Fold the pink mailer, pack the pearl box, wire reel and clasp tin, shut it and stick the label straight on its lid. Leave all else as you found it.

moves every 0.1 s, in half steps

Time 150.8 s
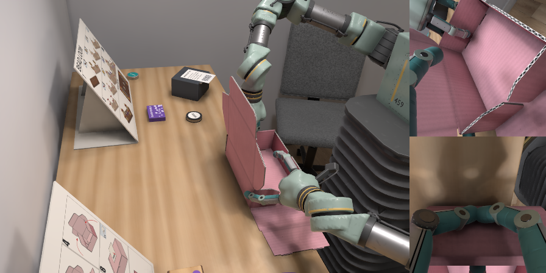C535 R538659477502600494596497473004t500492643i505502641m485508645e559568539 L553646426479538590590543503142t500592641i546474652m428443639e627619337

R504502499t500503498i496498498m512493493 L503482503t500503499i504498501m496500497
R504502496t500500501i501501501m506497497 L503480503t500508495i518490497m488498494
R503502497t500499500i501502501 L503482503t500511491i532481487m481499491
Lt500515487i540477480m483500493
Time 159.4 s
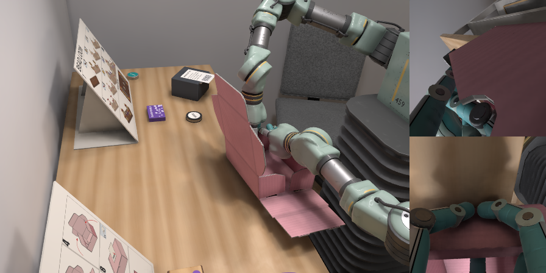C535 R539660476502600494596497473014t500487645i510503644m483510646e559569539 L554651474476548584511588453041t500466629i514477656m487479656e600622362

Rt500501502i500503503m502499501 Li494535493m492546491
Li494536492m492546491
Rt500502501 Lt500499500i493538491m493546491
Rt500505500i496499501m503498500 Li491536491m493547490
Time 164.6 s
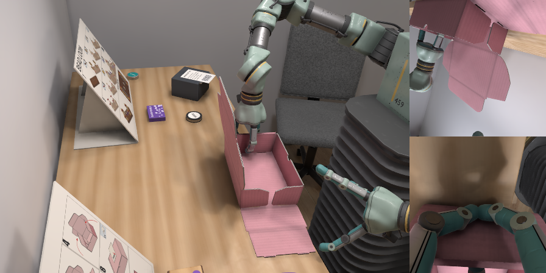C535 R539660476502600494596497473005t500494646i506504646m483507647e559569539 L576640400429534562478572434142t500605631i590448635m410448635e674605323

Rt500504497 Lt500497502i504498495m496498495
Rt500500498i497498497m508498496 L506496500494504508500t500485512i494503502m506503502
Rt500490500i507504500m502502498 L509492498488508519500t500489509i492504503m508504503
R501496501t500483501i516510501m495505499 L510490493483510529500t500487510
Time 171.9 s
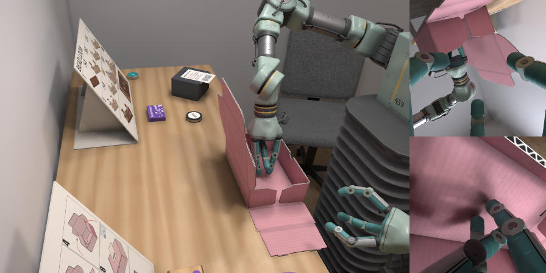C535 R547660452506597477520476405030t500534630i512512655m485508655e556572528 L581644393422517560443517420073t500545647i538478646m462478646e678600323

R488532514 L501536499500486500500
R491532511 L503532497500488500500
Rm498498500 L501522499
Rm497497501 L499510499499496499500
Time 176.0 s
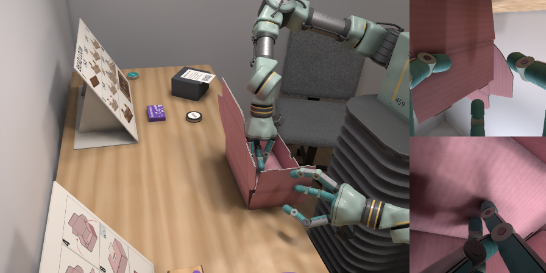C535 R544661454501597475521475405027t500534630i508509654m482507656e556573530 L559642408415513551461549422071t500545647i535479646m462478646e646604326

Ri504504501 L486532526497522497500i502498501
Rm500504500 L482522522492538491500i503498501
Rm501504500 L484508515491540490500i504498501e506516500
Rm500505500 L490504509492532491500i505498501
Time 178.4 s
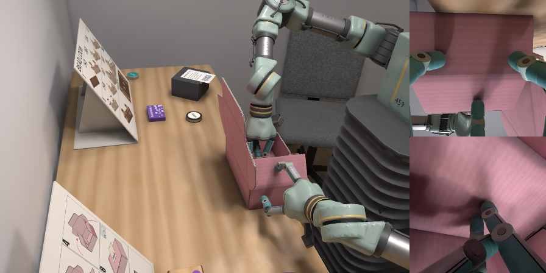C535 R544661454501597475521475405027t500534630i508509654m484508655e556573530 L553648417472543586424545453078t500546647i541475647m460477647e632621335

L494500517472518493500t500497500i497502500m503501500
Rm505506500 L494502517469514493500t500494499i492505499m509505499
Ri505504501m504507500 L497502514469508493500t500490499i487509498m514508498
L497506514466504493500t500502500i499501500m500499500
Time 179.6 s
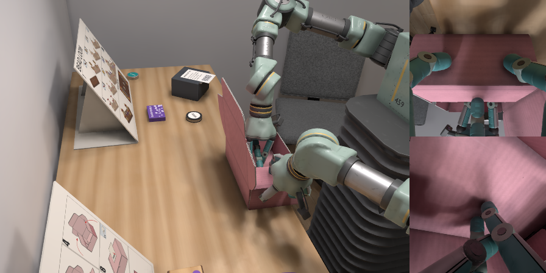C535 R543661454501597475521475405027t500534630i508509654m484509656e556573530 L552651421489586550425526439065t500539646i536480647m464479647e611600344

Rm508504499 L498512507465500494500t500495499i492503498m507505498
Rm509504499 L498512507465500494500m505503499
L498512504466500493500
Rm507505499 L498512504466500493500
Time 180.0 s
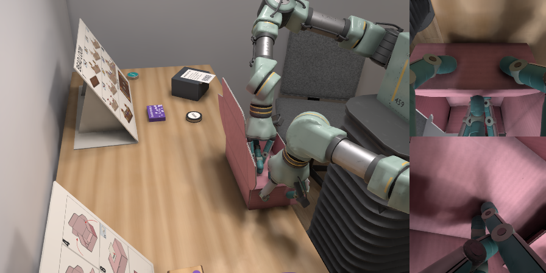C535 R544661454502597475520475405026t500534630i507509654m486510656e556573530 L552653421493595532425516435055t500536645i531483645m469482645e605593350

Rm507503499 L500514503471500494500i498500500
Ri508504501m506501499 L499516501475500496500
Rm504501499 L500516500480500496500
Ri510504501m503501499 L501514499483500496500
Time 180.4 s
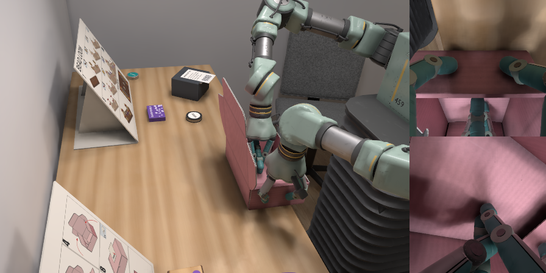C535 R544662454503597475521475405025t500534630i506509654m489512655e556573530 L551655421496598520426510434054t500536645i530483645m469482645e599588356

Ri511505501m502500499 L500514497483500496500t500495500i496502500m505503500
Ri513505502m501500499 L500516497483500496500
Ri514505501m497499500 L502516496483500496500i496502500m505503500
Ri513503501m496499501 L500516494483500496500t500496500i496502500m505503500
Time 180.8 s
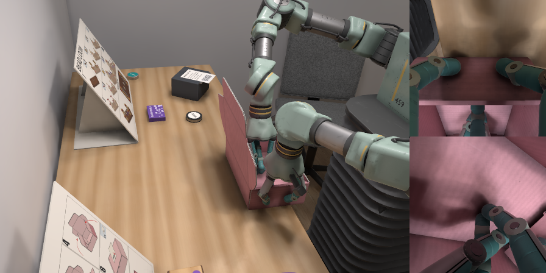C535 R545662454504597475521475405024t500534630i507511652m493511654e556574530 L552657421498600509426505433046t500531645i526485645m473484645e596586360

Rm494498501 L502514493487500498500t500496500i496502500m505503500
Ri513503503m492497501 L502514493i496502500m505503500
Ri509502503m491497501 L502512493499500501500t500497499i496502499m505503499
Rm489496501 L502512493501500501500t500496499i496502499m505503499
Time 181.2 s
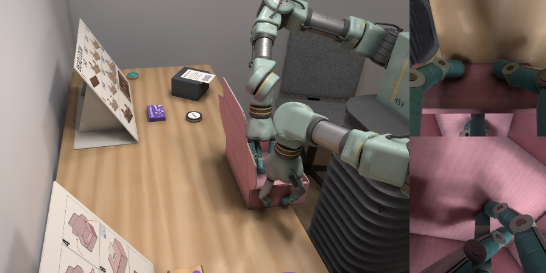C535 R545662454504597475521475406026t500534630i511512652m494511654e556574530 L552659420498600506426503433037t500527645i522488645m476487645e595586362

Rm488496501 L502510493t500495499i495502499m506503499
Ri510502504m488496501 Lt500495500i495503499m507504499
Rm487496501 Lt500496499i495503498m509505498
Ri511502504m486496500 Lt500496499i495503498m510505497
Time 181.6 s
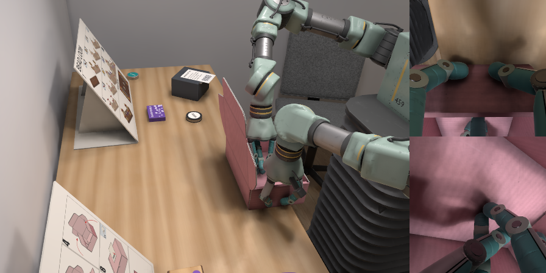C535 R545662454504597475521475406025t500534630i509511653m492510655e556574530 L552660420498600507426503433030t500522645i518490644m477487645e596587362

R499500499500500500500i512502504m485495500 L499500499500500500500i494503498m511506497
Ri511501503m483496500 Lt500496498m511506496
Ri509501503m483495500 Lt500495498i493503497m512507496
Ri508501502m488497500 L501500499t500495498i492503497m513508495
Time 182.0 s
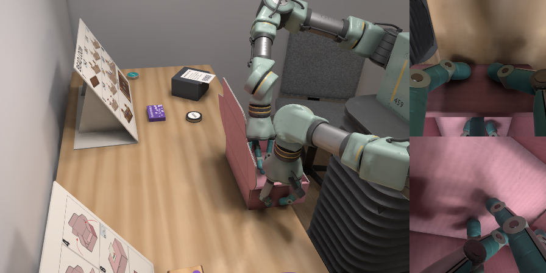C535 R544661453504596474521474406033t500534630i514511655m479506654e556574530 L552660420498600507426503433028t500521644i517492643m478487645e596587361

Ri508503502 Lt500494498i492503496m514509495
R508510500503500500500m505502501 L503500497t500493497i491503496m515509494
R513526499504500499500m511503501 L503504492i490503495m516510493
R516536499507500499500i509504501m509501501 L503506489t500492496i490503495
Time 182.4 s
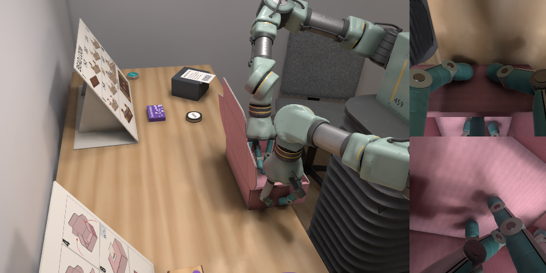C535 R544661453503597474521474406037t500534630i517513657m476506655e556573530 L552660419498600507426503433025t500520644i515494642m479487645e596587361

Ri508504501m508503500 Lt500488495i487505494m520512491
Ri506503501m507502500 L503506492499500499500i487505494
Ri503499501m507503500 L500504492t500488496i487504494m522513490
Rm506500500 L502500493t500488495i488502494m523514488
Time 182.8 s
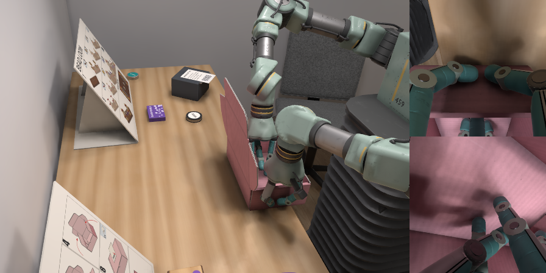C535 R545661453503597475521475406038t500534630i520519657m485512656e556573530 L552660419498600507426503433020t500517643i511498641m479486645e596587361

R510536502506500495500i498494499m505498499 L502498493t500488494i488501494m524516487
Ri497493499m503497499 L502498493t500488494i488501494m525517486
Ri497492499 L502498493i487501494m526518485
Ri499492500 Lt500487493i486501493m527518484
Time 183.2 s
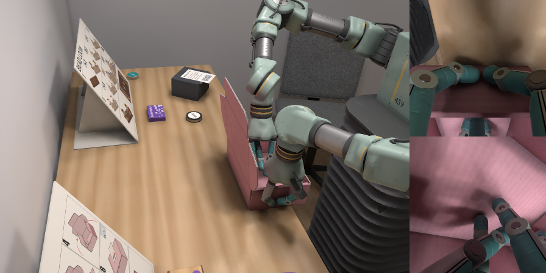C535 R545661453504596474521474406035t500534630i517518657m488512655e556574530 L552659418498600507426503433018t500515643i510499640m478487645e596587360

Ri499491499m500496500 L502496493m528519483
Ri497489499m500495500 L500494492t500487492i485501492m530520481
Ri496489498m499495500 Lm529519482
Ri496488498m498494500 L500494492t500488493i486500492
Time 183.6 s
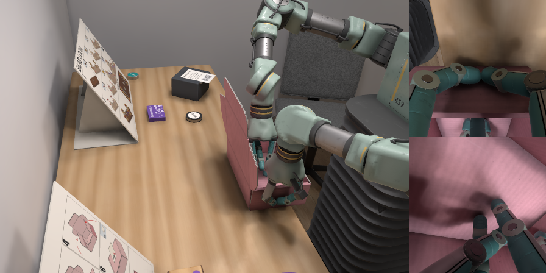C535 R545661453504596474521474406033t500534630i516517657m487511656e556574530 L552659418499600507426504433015t500513641i508500640m478487645e597587360

Ri496487498m498494499 Lt500490494i487499493
Ri496487498m498493499 Lt500491495m529519480
Ri497487498m497493499 Lm527518481
Ri498487498 Lt500489495i486506491m524516483
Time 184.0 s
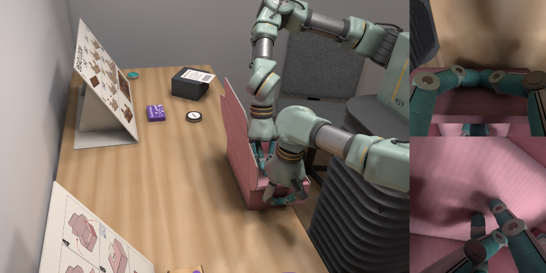C535 R545661452505596474521473406030t500534630i515516656m488507655e556574530 L553659418499600507426503433005t500509640i506499639m486492643e597587360

Ri497487498 Lm523515485
R503524506i496486497 Lt500493498i490504495m519512489
R498502504i496485497m495497499 L499494496499500501500t500496498i493502496m516511490
R493480501i495485497m494498499 L499496496497500500500t500498499i495500498m514509492
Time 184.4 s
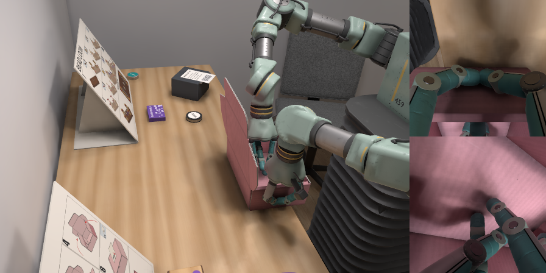C535 R545661452505597475521474406028t500534630i514512656m489506655e556574529 L553659418499600506426503433005t500509641i506499640m486492644e597586360

R490456498i495487497 Lt500499500i497500499m512509493
R500432492i498498499m494500499 L503498500497500500500t500501500i499498500m509507495
R524416491i501508501m501503501 L504498502497500500500t500503502i502496502m505504498
R547416492497500500500i502511502m504503501 Li502495502m504504498
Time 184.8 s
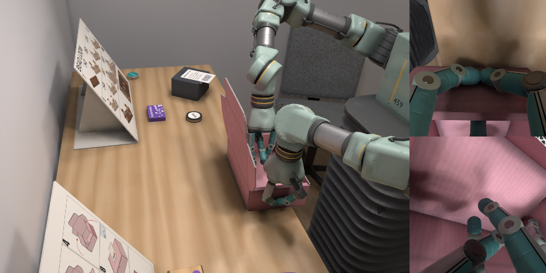C535 R546651452505597477520476405026t500534630i511506654m483506654e558568529 L552659417499600504426502433008t500512643i508499641m486493645e596585361

R559422487490500498500 L504500502497500500500i502495502m504503498
R561444474472500493500m500502501 L503502503497500500500t500498500i499498501m506503498
R557476456447502489500
R555506442424502485500e488604582 L501502501497500500500i498500500m505502498
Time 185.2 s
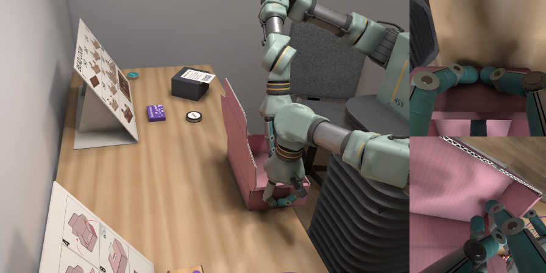C535 R556642446508591459519458411029t500534630i512512655m485508656e559565535 L552659417499600503426501433009t500512644i509497642m486493645e596585362

R551522434412504483500 L501502501496500498500t500497499i497501499m507503497
R548522434414504483500 Lt500496499i495502498m508504497
R542520437427504485500 L503502503496500498500t500496498i494503497m509504496
R531514442447502489500
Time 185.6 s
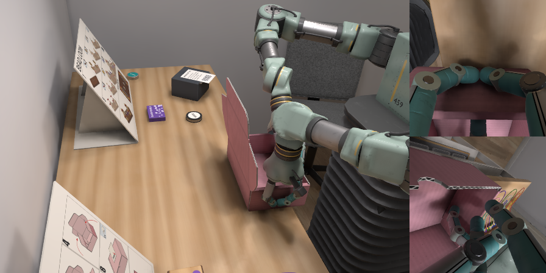C535 R564645434514561422511421440029t500534630i512512655m484508656e558588547 L552659417500600501426500433007t500511643i508499642m487493645e595585363

R521512449 L503504503497500500500t500495498i494502497m509504496
R510510461487500498500 L501504501
R504514475
R499518490
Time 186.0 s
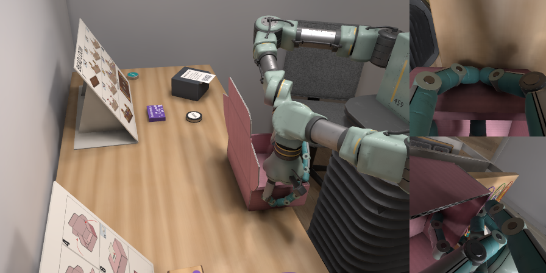C535 R565647427516554417510416447030t500534630i512512655m485509656e557596544 L552659417499600500426499432007t500511643i508499642m487493645e595584363

R494518497
R496520501 L503506503
R497522500
R499526499i500498500m498495500
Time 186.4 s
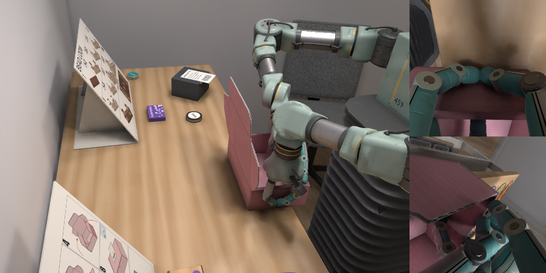C535 R564649428515553416510415448033t500534630i513516656m488515656e557598544 L552659418499600500426499432007t500511644i508499642m487493645e595584363

R500528497m498493500 L501506501
R500530497i499494499m497490500 Lt501494497m508503497
R501532499i497492499m496486499 L501508501
R500534500i498487499m495484500
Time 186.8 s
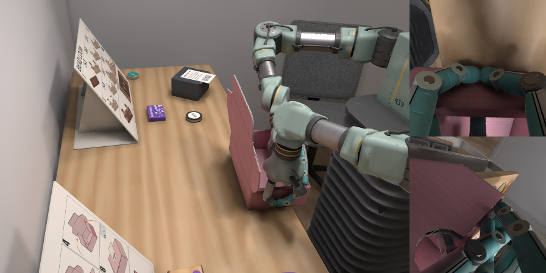C535 R564651427515551415511414450042t500534630i514524656m489523655e557601544 L552659417499600500426499432007t500511644i508500642m487493645e595585363

R500536500i499486499m495481499
R500538500i499482499m495477499 Li494501497m507504498
Ri499480499m495474499
Ri499478499m494471499
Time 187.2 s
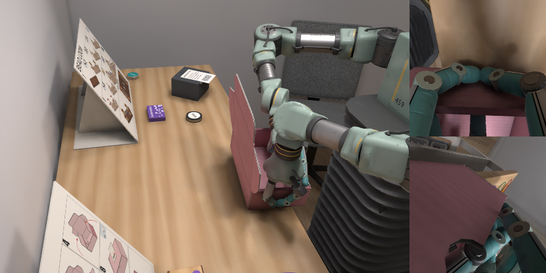C535 R564651427515550415511413451045t500534630i515526656m489525655e557603544 L552659417499600500426499432007t500511644i508500642m487493645e595585363

Ri498476498m493469498
Ri498474498m492468498
Ri497473497m492466497
R501530501i497471497m492464496 Lt501494497m506503498
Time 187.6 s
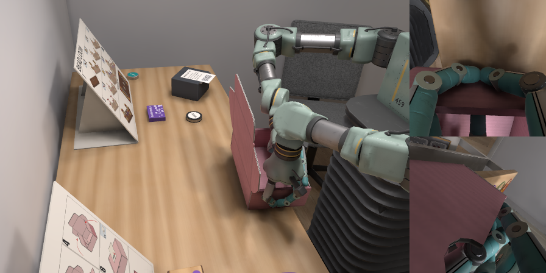C535 R564651427515550414511413452043t500534630i515525656m489524655e557603545 L552660417499600500426499432007t500511644i508500642m487493645e595585363

R503518503i497470496m492462496
R506506503i496468495m492461495
R508496503i496468495m492460494
R510492505i494472494m492463493e495462488
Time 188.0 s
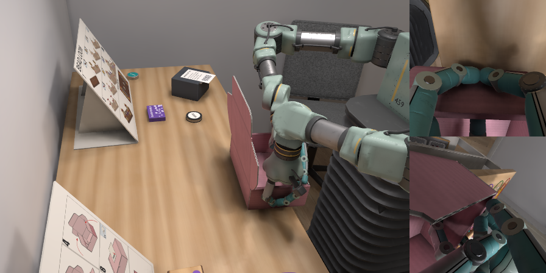C535 R564648427515550415511413451028t500534630i513510655m486510655e557601545 L552660418499600500426499432006t500510643i508499641m487492646e595585364

R512492508i494476493m492466493e496462493
R515488522m494469492e501464510
R526490561i499499500e518476552
R535478598i497513502m501506502 Lt501496498i496499499m508506496
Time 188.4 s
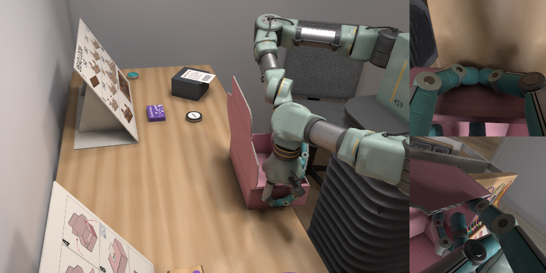C535 R566647430516553417510415448031t500534630i508491650m481483649e557595547 L552660418500600500426500433006t500509643i507499641m487491646e594585364

R547482625i500517504m501518505
R548486624i507515504m501519505
R533490584i507510503m501513503
R517494539500500500500m502510502
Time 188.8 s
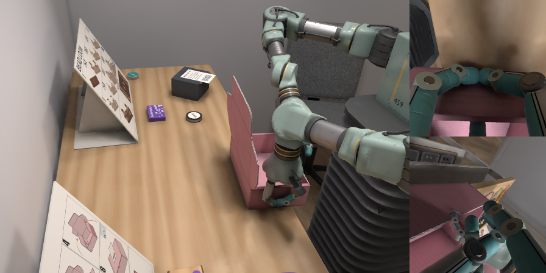C535 R573644452515554417510416447029t500533630i511511655m482502655e567594567 L552660418500600500426499433006t500509643i507499642m486492646e595585364

hold
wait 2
R504498499
hold
R507510523494506500500 L503502500500502500500
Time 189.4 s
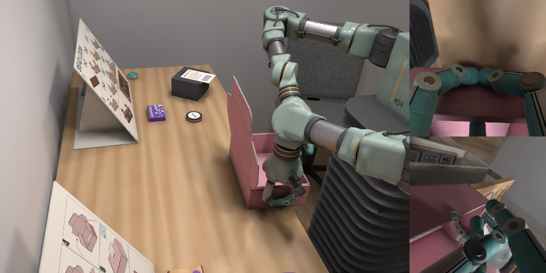C535 R573644452515554417509416447030t500534630i513513655m484507656e568594568 L552660418500600500426500433006t500509643i507499642m486492646e595585364

R511528560486514499500 L501502501
R517542593480520499500 L500502503500504500500t501496498i497499500
R518546603477522499500 L501502504500504500500
R517542596480520499500 L501500504500506500500
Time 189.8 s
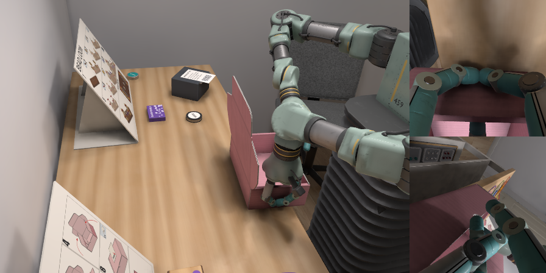C535 R574649464507545411504411455030t500534630i513513655m484507656e579602583 L552660418500600500425500434006t500509643i507499642m486492646e594585364

R510540583482518498500 L501502504t501495498i496499499m509507496
R507536570483514499500e596558561 L500500503500504500500
R494532549487510501500e565544535 L498500504500504500500
R479526525e527532508 L498500504500506500500
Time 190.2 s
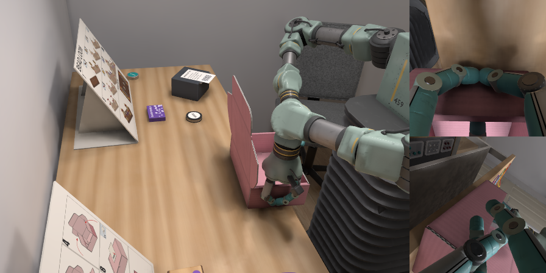C535 R575655476500537407499407463030t500534630i513513655m484507656e596611595 L552660419500600500424500435006t500509643i507499642m486492646e594585364

R469516507e502522496 L494500508
R464508503e493520490 L487500512500502500500
R461502508e495512494 L477500519500498500500
R458498517500498500500m499501500 L466500528
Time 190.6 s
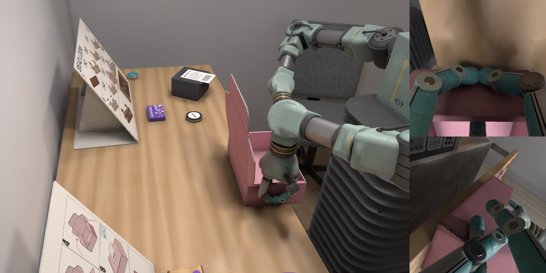C535 R569659479498535406500406465030t500534630i513513655m485507656e597614595 L550660420500600500423500437006t500509643i507498642m486492646e592585367

R449496525500496500500 L459500535499496501500
R442496534500494500500m500501500 L453500538499496501500
R434498541500494500500 L450500537500494500500t500497499i495500498m512507493
R432498544500494500500 L449500539501494501500
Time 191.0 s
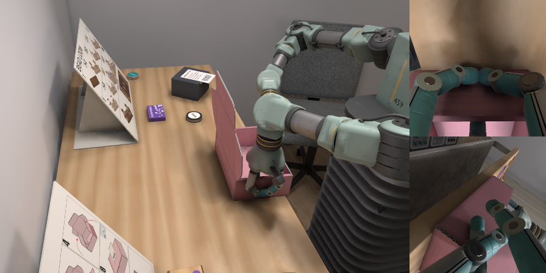C535 R561658483501535406500406465030t500534630i513513655m485508656e596615594 L543660426500600499424499435006t500509643i507498642m486492647e588585375

R432496544500494500500 L450500537501494501500
R433496542500494500500 L453500538
R443496539500494500500 L460500531500496500500
R455498531m499500500 L469500526
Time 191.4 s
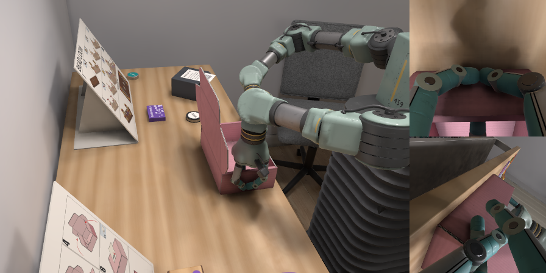C535 R547658492505535406502406465030t500534630i513513655m485508656e594616592 L534660432500600500426500432006t500509644i507498642m486492646e584587385

R484494520501498501500 L479500516t500500499i498499499m509505495
R515488513m499500500 Lt500508501i507494502m500500498
R538480514500502497500 Lt500515503i514490504m493496500
R541476522500504492500 L503498500t500516504i515489505m491494501
